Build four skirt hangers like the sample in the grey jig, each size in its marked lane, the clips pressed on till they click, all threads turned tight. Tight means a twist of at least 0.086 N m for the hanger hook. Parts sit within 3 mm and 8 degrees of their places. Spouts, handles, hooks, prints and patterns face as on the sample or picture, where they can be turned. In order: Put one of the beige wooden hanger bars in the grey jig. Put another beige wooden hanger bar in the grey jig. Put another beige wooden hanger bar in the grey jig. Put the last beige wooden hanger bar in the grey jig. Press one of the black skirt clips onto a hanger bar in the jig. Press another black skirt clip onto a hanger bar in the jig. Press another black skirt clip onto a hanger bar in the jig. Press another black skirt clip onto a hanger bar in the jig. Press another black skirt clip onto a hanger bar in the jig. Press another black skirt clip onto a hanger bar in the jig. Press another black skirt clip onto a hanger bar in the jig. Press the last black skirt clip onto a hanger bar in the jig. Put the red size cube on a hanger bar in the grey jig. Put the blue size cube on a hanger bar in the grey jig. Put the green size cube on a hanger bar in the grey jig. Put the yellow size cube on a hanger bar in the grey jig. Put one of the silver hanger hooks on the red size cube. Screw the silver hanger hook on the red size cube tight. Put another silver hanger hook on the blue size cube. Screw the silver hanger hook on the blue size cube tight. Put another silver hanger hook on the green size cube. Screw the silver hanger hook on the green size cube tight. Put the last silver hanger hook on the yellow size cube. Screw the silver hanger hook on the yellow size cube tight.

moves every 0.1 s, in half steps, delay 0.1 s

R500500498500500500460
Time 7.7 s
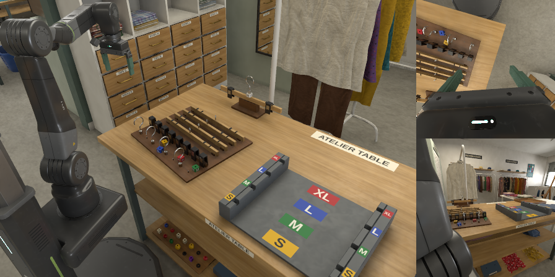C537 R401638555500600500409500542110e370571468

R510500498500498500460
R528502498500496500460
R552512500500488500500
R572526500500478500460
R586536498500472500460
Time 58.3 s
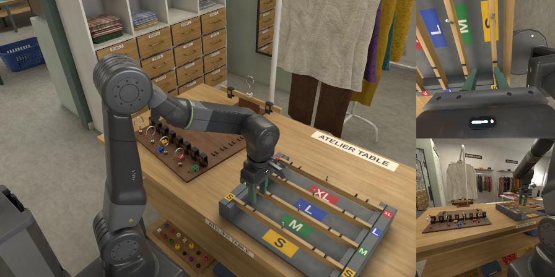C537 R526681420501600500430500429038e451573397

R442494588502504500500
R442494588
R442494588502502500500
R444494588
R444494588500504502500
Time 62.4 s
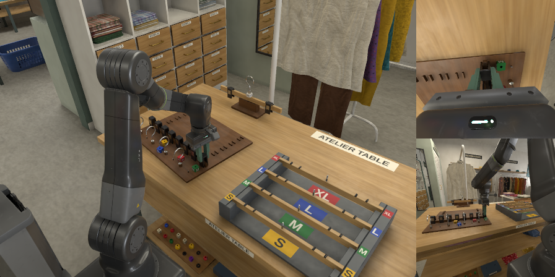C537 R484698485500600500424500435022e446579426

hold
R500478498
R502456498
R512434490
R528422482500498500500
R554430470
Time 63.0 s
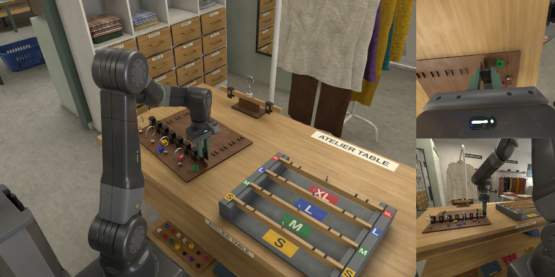C537 R486687484500600500424500435021e444576419

R574450460500498500500
R588470454
R594484452500498498500
R594492450
R594494448498498500500
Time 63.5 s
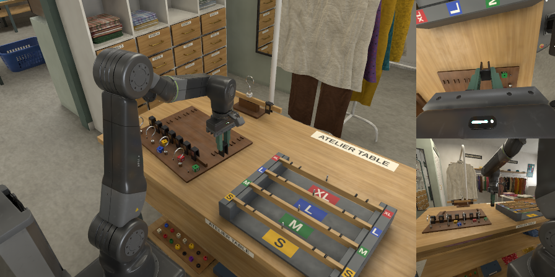C537 R506678473500600501425500434021e449576414

R594496450498498500500
R594496450500498498500
R594496450500498498500
R594494450500498498500
R594496450500498500500
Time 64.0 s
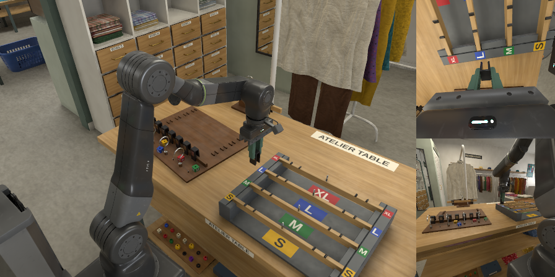C537 R533676459500600500426500432021e462579415

R592496450500496500500
R594494450
R594494450500498498500
R592494450
R592494452500498498500
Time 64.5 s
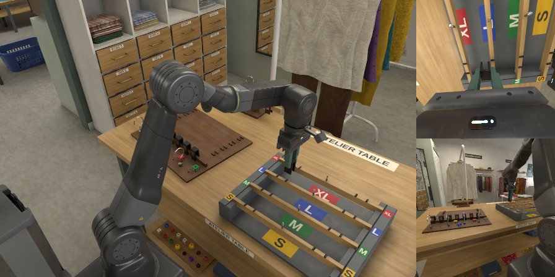C537 R560675446499600500428500430021e478586414

R592494452
R592496450500498500500
R592496450
R590496452500498498500
R582498456
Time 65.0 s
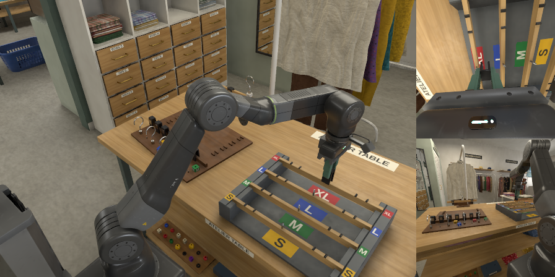C537 R586674432499600500429500429021e498598413

R572502462500498498500
R558508468
R546512476
R528512486500498500500
R514514492
